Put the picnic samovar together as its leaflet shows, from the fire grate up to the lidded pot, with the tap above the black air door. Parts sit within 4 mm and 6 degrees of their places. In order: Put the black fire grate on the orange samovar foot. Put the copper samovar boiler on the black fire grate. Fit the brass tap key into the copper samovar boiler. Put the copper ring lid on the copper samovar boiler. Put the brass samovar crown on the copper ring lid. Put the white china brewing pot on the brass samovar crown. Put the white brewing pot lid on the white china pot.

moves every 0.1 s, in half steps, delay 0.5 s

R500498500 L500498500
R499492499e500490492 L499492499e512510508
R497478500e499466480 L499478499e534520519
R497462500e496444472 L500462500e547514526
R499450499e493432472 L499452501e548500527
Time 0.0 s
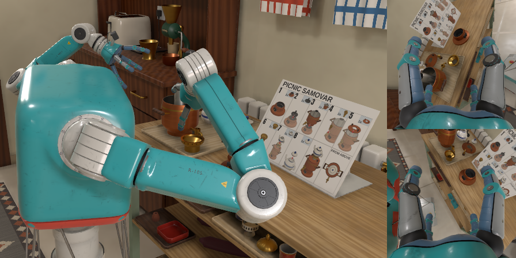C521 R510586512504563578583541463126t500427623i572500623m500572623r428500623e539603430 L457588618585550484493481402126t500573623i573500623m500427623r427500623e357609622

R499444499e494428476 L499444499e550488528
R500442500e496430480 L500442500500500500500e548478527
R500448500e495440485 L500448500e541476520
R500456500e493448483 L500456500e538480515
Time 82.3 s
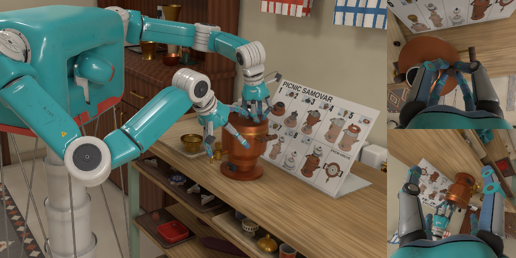C521 R530607517547574547439489578126t500427623i572500623m500572623r428500623e452600456 L561613576522596519593485466020t500516623i516500623m500482623r483500623e516562630

L496458499
L490444505499506499500
L484442515499512499500t500503500i503500500m500497500r498500500
L475456537499522499500t500511500i511500500m500489500r489500500
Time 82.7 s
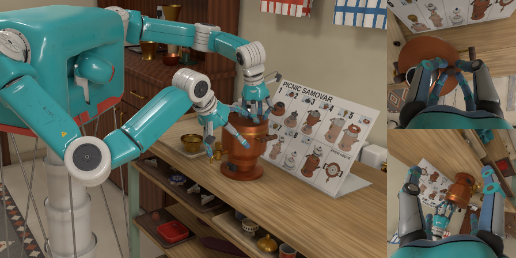C521 R530607517547574547439489578126t500427623i572500623m500572623r428500623e452600456 L561613576522596519593485466024t500518623i519500623m500481623r480500623e516562630

L470474554497532497500t500519500i519500500m500481500r481500500
L467490561494536497500t500524500i525500500m500475500r475500500
L465500563494538497500t500526500i528500500m500473500r473500500
L465504563496538496500t500523500i525500500m500475500r475500500
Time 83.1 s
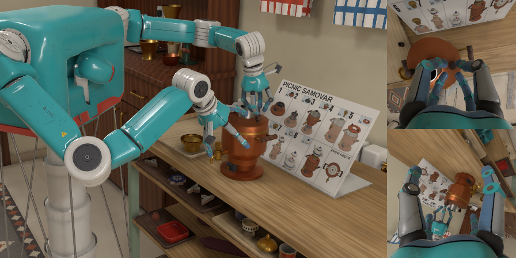C521 R530607516547574547439489578126t500427623i572500623m500572623r428500623e452600456 L559603577523596517591485462026t500520623i519500623m500481623r480500623e516557633

L465506563497538497500m500483499
L464506561496538499500
L462506557496538499500r497500499
L458508553497538497500
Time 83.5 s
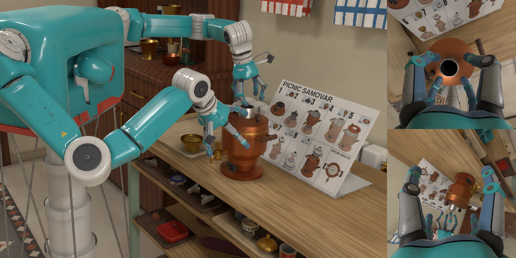C521 R530607517547574547439489578126t500427623i572500623m500572623r428500623e452600456 L553600589529595508578481441077t500546623i544500624m500456624r456500624e510554651

L453508552497540497500
L452508548496540499500
L449506545496538499500
L444506541497538497500
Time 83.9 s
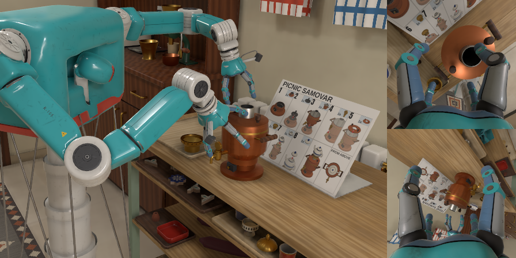C521 R530607517547574547439489578126t500427623i572500623m500572623r428500623e452600456 L546602602532595497558478422107t500560623i560500623m500440623r440500624e498551669

L443506537497538497500
L440510535497538497500
L437514535499538499500
L437524532499538499500
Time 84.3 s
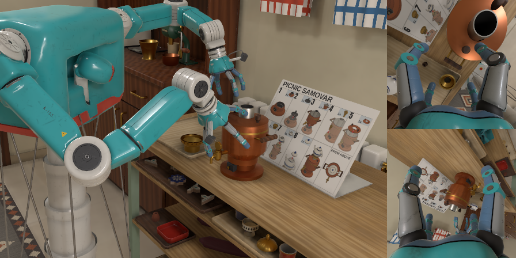C521 R530607517547574547439489578126t500427623i572500623m500572623r428500623e452600456 L535604612531594485532475409108t500560623i560500623m500439623r439500623e483544682

L438538528497538497500
L447552523497532497500
L461560519499524499500
L472566513500516500500
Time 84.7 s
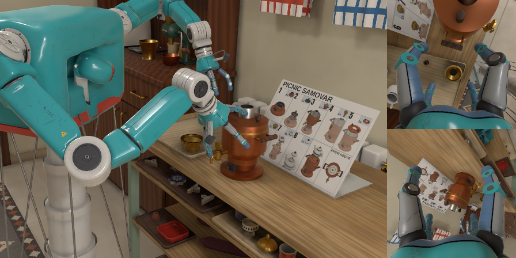C521 R530607517547574547439489578126t500427623i572500623m500572623r428500623e452600456 L525606618529593477508473404108t500560623i560500623m500439623r439500623e472536687

L482568508500512500500
L489570503
L494570500500504500500
L496564499
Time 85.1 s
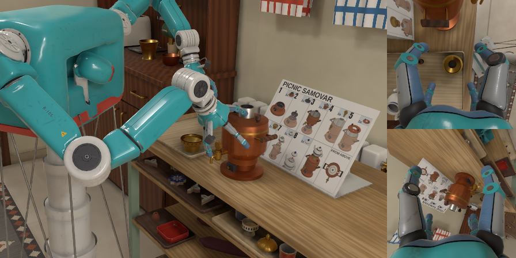C521 R530607517548574547439489578126t500427623i572500623m500572623r428500623e452600456 L513616624524592469483473405108t500560623i560500623m500439623r439500623e462528688

L499552499
L500532500
L500510500
hold
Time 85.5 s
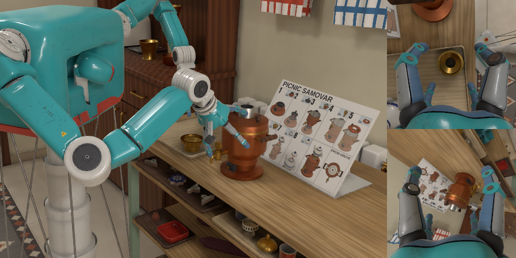C521 R530607517548574547439489578126t500427623i572500623m500572623r428500623e452600456 L509634625521592467475473407108t500560623i560500623m500439623r439500623e467539689

hold
L500518503
L503540505e511528499
L503552505499498499500e514540496
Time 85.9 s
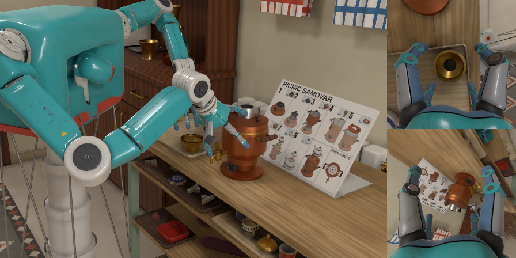C521 R530607517548574547439489578126t500427623i572500623m500572623r428500623e452600456 L509642625521592467475473407108t500560623i560500623m500439623r439500623e469546690

L504548501
L501544499500500500500
L501538496
L500522497
